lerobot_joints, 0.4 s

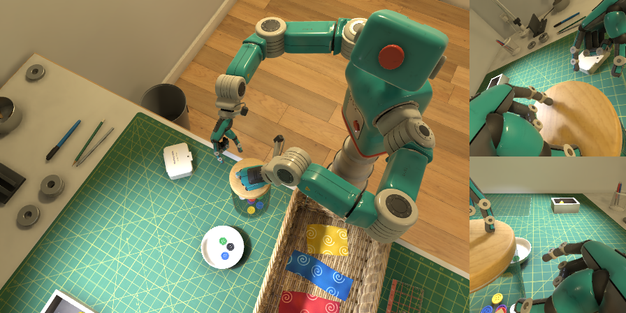R joints 87 30 -77 82 -82 42 -133, 425 34 162, -24 72 -65, 96 29 -3, 26, tips 11 5 83, 14 58 83, 4 24 47, -6 22 45, -13 23 41. L joints 122 53 -104 104 91 -58 51, 395 116 192, -4 -25 -97, -99 14 0, 27, tips 10 -4 82, 14 -58 83, 4 -24 48, -6 -22 45, -13 -22 41. Torso joints 386. Camera 476 458 1060, -6 -42 -91, -97 25 -5
{"right_j1.pos": 87.1, "right_j2.pos": 30.0, "right_j3.pos": -77.1, "right_j4.pos": 82.4, "right_j5.pos": -82.4, "right_j6.pos": 42.2, "right_j7.pos": -133.1, "right_grip.pos": 40, "right_thumb_x.pos": 10.7, "right_thumb_y.pos": 5.4, "right_thumb_z.pos": 82.9, "right_index_x.pos": 14.2, "right_index_y.pos": 58.1, "right_index_z.pos": 82.7, "right_middle_x.pos": 3.9, "right_middle_y.pos": 23.8, "right_middle_z.pos": 47.4, "right_ring_x.pos": -6.4, "right_ring_y.pos": 21.6, "right_ring_z.pos": 44.5, "right_little_x.pos": -13.2, "right_little_y.pos": 22.7, "right_little_z.pos": 40.9, "left_j1.pos": 121.6, "left_j2.pos": 52.8, "left_j3.pos": -104.0, "left_j4.pos": 104.4, "left_j5.pos": 90.5, "left_j6.pos": -58.5, "left_j7.pos": 51.3, "left_grip.pos": 43, "left_thumb_x.pos": 10.3, "left_thumb_y.pos": -3.7, "left_thumb_z.pos": 82.4, "left_index_x.pos": 13.7, "left_index_y.pos": -57.9, "left_index_z.pos": 82.9, "left_middle_x.pos": 3.8, "left_middle_y.pos": -23.9, "left_middle_z.pos": 47.8, "left_ring_x.pos": -6.2, "left_ring_y.pos": -22.1, "left_ring_z.pos": 44.5, "left_little_x.pos": -12.9, "left_little_y.pos": -22.0, "left_little_z.pos": 40.9, "t1.pos": 386.4}

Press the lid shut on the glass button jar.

{"right_j1.pos": 87.3, "right_j2.pos": 30.3, "right_j3.pos": -77.2, "right_j4.pos": 83.1, "right_j5.pos": -82.8, "right_j6.pos": 42.1, "right_j7.pos": -132.5, "right_grip.pos": 40, "right_thumb_x.pos": 9.9, "right_thumb_y.pos": 5.8, "right_thumb_z.pos": 82.8, "right_index_x.pos": 13.6, "right_index_y.pos": 57.9, "right_index_z.pos": 82.6, "right_middle_x.pos": 3.9, "right_middle_y.pos": 23.7, "right_middle_z.pos": 47.4, "right_ring_x.pos": -6.6, "right_ring_y.pos": 21.4, "right_ring_z.pos": 44.1, "right_little_x.pos": -12.6, "right_little_y.pos": 22.8, "right_little_z.pos": 41.2, "left_j1.pos": 124.0, "left_j2.pos": 54.6, "left_j3.pos": -102.6, "left_j4.pos": 105.9, "left_j5.pos": 90.6, "left_j6.pos": -61.0, "left_j7.pos": 54.8, "left_grip.pos": 43, "left_thumb_x.pos": 7.3, "left_thumb_y.pos": -4.1, "left_thumb_z.pos": 81.8, "left_index_x.pos": 14.3, "left_index_y.pos": -57.7, "left_index_z.pos": 83.1, "left_middle_x.pos": 3.8, "left_middle_y.pos": -23.9, "left_middle_z.pos": 47.8, "left_ring_x.pos": -6.5, "left_ring_y.pos": -21.2, "left_ring_z.pos": 43.9, "left_little_x.pos": -11.9, "left_little_y.pos": -22.5, "left_little_z.pos": 41.2, "t1.pos": 386.2}
